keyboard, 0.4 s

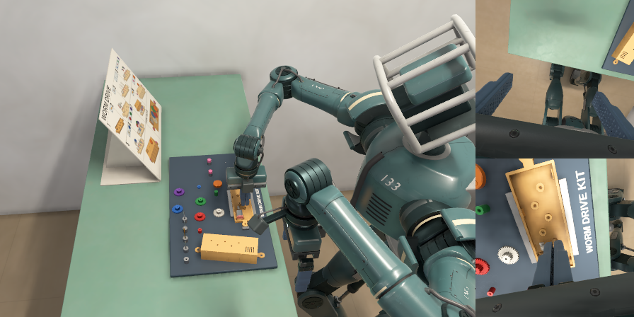R 44 998 943, 0 100 0, 99 0 12, 1. L 125 720 530, 0 100 0, -11 0 99, 110. Base. Camera 1047, 1 66 75, 100 -2 0

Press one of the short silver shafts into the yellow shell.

R> f4 q1 x1
